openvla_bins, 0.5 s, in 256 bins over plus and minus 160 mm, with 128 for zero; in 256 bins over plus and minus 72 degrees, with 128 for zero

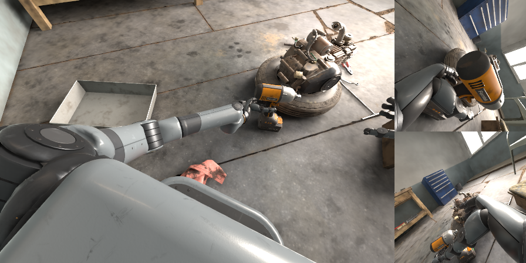R 473 -36 424, -61 -45 65, 74 -62 27, 96, tips 17 -13 122, 29 106 123, 6 107 125, -18 107 121. L 324 -122 751, 100 -6 -2, 2 61 -80, 78, tips 17 0 124, 28 -94 125, 6 -94 125, -17 -94 121. Camera 757, 0 -51 -86

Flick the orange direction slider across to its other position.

128 128 128 128 128 128 255 128 128 128 128 128 128 128 128 128 128 128 128 131 125 127 128 128 129 193 128 125 128 128 132 128 128 133 128 129 133 128
